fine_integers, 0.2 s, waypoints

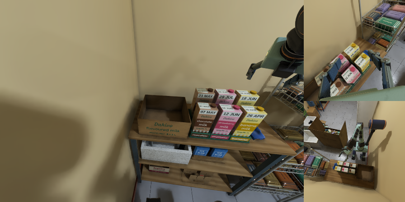R 415 -273 383, 59 -46 -67, -62 -79 0, 94. Base. Head 4 35. Camera 8 141 553, 81 5 -58, 6 -100 0
41512,-27270,38318,25017,-8643,11170,9449,0,0,0,630,6190

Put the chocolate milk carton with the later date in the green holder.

done
